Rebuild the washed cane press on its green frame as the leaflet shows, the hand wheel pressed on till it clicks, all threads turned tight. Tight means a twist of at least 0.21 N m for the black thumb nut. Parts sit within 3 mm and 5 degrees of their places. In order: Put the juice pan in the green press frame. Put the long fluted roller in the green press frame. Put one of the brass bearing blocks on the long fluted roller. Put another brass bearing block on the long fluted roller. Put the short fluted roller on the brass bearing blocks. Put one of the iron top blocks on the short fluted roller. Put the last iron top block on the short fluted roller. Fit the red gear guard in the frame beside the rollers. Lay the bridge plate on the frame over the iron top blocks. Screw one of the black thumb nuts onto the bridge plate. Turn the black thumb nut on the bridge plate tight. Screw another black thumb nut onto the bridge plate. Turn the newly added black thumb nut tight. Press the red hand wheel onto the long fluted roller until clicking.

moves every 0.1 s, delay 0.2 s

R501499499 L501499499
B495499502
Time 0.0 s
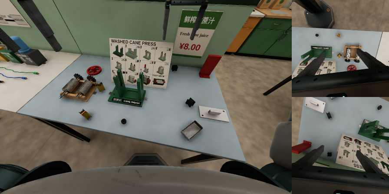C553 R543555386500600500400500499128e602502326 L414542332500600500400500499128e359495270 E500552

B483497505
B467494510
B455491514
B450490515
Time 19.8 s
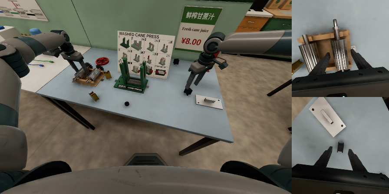C553 R577617364500600500411500454063e641530310 L376629409500600500403500525082e381548324 E500552

L500498499500500500460
L500498499500500500490
L500498499500500500490
L500498499500500500490
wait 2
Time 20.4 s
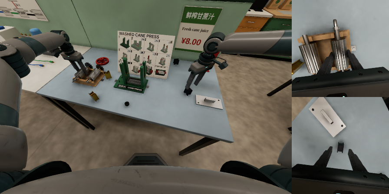C553 R577617364500600500411500454063e641530310 L376630409500600500403500525051e381549324 E500552

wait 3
L500486499
L500473499
L500460499
L502449499501499500500
L509441496501495500500e504473500
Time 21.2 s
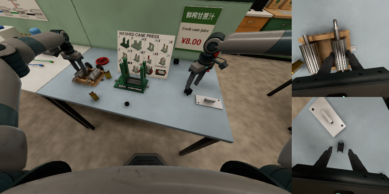C553 R577617363500600500411500454063e641530309 L377628408500600499403501525051e382548324 E500552

L518442495501489500500e504471499
L533450492501484500500e501472497
L548460489501480500500e501475497
L557466486500479500500e503479498
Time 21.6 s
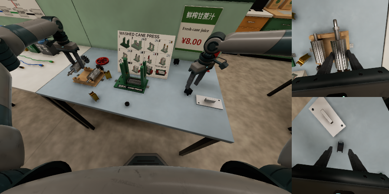C553 R577617363500600500411500454063e641530309 L378612408500600499402500520051e381539322 E500552

L559467485500478500500e507478500
L560467485500478499500e511478503
L560467486500478499500e515478505
L560467486500478500500e518479506
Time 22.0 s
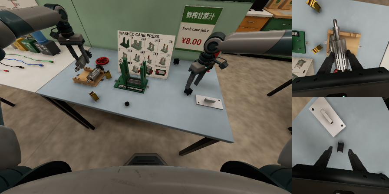C553 R577617363500600500411500454063e641530309 L396601405500600500400500494051e380531320 E500552

L560467486500478500500e521479508
L559467486500478500500e522479507
L559468486500478499500e525479509
L559468486500478499500e527478509
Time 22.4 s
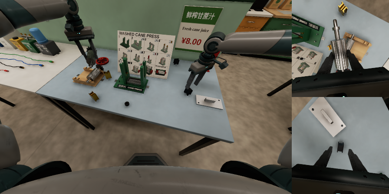C553 R577617363500600500411500454063e641530309 L416592400499600500405499467051e384523321 E500552

L559468486500478500500e530478509
L559468486501478500500e532478509
L559468486501478500500e535479510
L559468486501478500500e537478508
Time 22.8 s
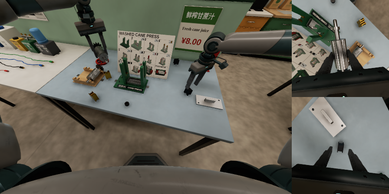C553 R577617363500600500411500454063e641530309 L436583396500600499418500443051e392515323 E500552

L559468485500478500500e539478508
L558468485500478500500e541478507
L557469485500478500500e543479506
L555474486500478500500e543482505
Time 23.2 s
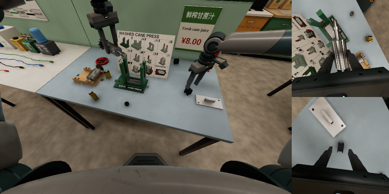C553 R577617363500600500411500454063e641530309 L457573392500600500436500423051e403507325 E500552

L550483488501479500500e539487505
L535506491501480500500e526498507
L519529494500483499500e512510509
L505539497500489499500e502517510
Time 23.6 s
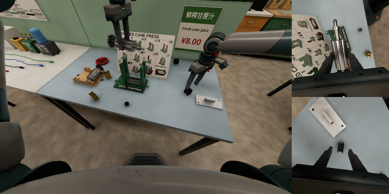C553 R577617363500600500411500454063e640530309 L476566388499600500460499409051e416500327 E500552

L499535498e499517509
L497518499e500511506
L498505497e502505503
Le503502502
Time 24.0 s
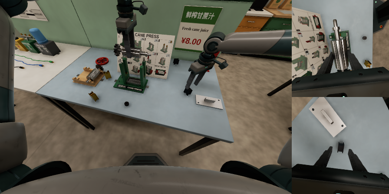C553 R577617363500600500411500454063e640530309 L482578387500600500474500403051e418504329 E500552

hold
hold
hold
R499499499 L499495499
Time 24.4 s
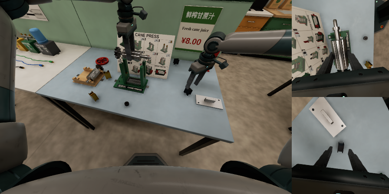C553 R577617363500600500411500454063e640530309 L481580387500600500474500403051e417504330 E500552

L498495499
hold
hold
L497506499500499500500
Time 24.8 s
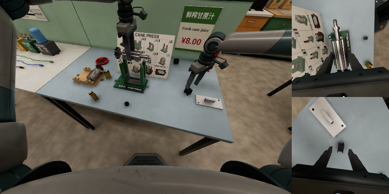C553 R577617363500600500411500454063e640530309 L481581387500600500474500403051e417505330 E500552

L497519500
L497534500e500519509
L498542500e502522511
L498546499e502524511
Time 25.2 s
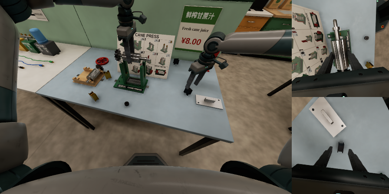C553 R577617363500600500411500454063e640530309 L481586387500600500475500403051e417506331 E500552

L499547497e502526511
L499544497e503526511
L499540497e504524510
L499530498e505519508
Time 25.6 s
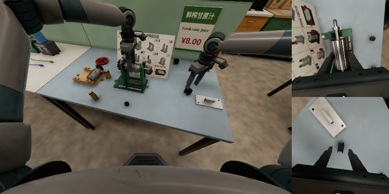C553 R577617363500600500411500454063e640530309 L480604387500600500475500403051e416514334 E500552

L500519498501500500500e505514506
L499510498e503510504
L499506498e504508504
L499502498e504505503
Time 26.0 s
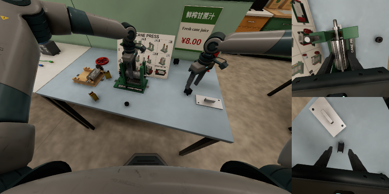C553 R577617363500600500411500454063e641530309 L480616387500600500475500403051e417521336 E500552

Le504504502
hold
hold
hold
L499500499500500500518
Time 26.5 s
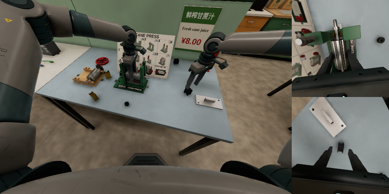C553 R577617363500600500411500454063e640530309 L480619387500600500475500403051e417523337 E500552

hold
hold
hold
hold
hold
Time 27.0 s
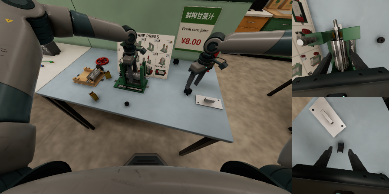C553 R577617364500600500411500454063e640530310 L480619388500600500475500403069e417523337 E500552

L499499498
hold
hold
hold
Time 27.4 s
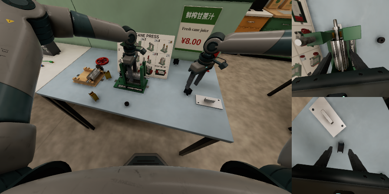C553 R577617364500600500411500454063e640530310 L480619388500600500475500403069e417523337 E500552

L499485499
L499471499
L499457499500501500500e502479494
L498452496500502500500
L491454485500504500500
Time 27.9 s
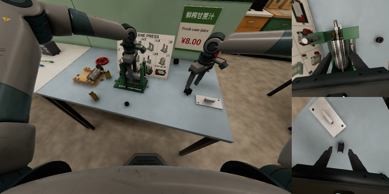C553 R577617364500600500411500454063e640530309 L480615388500600500475500403069e417521336 E500552

L481461471500506500497
L470477457500508500500
L463491448499508500500e453487475
L458501444499508500500e450492473
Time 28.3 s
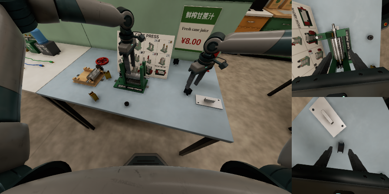C553 R577617364500600500411500454063e640530310 L478600384500600501471501404066e412512332 E500552

L455503445499508500500e448496471
L450504451499509500500e446502469
L444505457499509500500e445507466
L438505466499509500500
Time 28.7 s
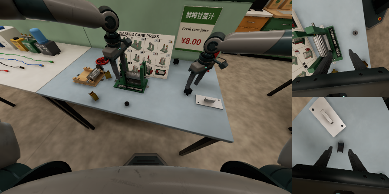C553 R577617364500600500411500454063e640530310 L465598366500600501462501408066e395507322 E500552

L434505474499509500500
L432504482499509501500
L431507488499508501500e455520461
L436516491499508501500
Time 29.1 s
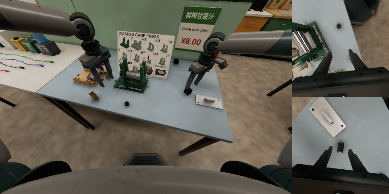C553 R577617364500600500411500454063e640530310 L445599354501600501452501412066e374511308 E500552

L445527493499508501497
L463534495499507501500e479529486
L480534497e488529497
L493523499500502501500e495521503
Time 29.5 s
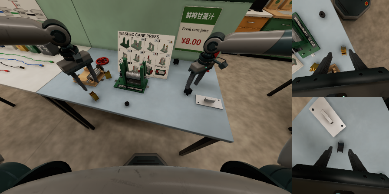C553 R577617364500600500411500454063e641530310 L423604350501600500443501418063e359519295 E500552

hold
L500502499
hold
hold
